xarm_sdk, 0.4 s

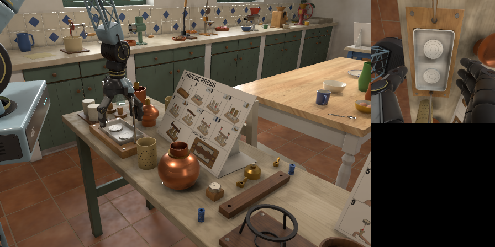R 391 420 97, -2 2 -100, 92 39 -1, 124, tips 0 -75 176, 30 72 178, 0 72 178, -30 73 178. Camera 336 -713 580, 26 87 -42, 96 -28 0
arm.set_servo_cartesian([391.2, 420.3, 97.3, -179.3, -1.8, 112.9])
arm.set_gripper_position(693)
arm.move_thumb(0.0, -75.1, 175.8)
arm.move_index(30.3, 72.4, 178.5)
arm.move_middle(0.0, 72.4, 178.0)
arm.move_ring(-30.3, 73.3, 177.8)

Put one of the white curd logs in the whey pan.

arm.set_servo_cartesian([391.3, 420.3, 99.2, -179.1, -1.7, 112.9])
arm.set_gripper_position(736)
arm.move_thumb(0.0, -80.3, 176.8)
arm.move_index(30.3, 88.4, 175.5)
arm.move_middle(0.0, 78.4, 179.0)
arm.move_ring(-30.3, 83.1, 176.7)
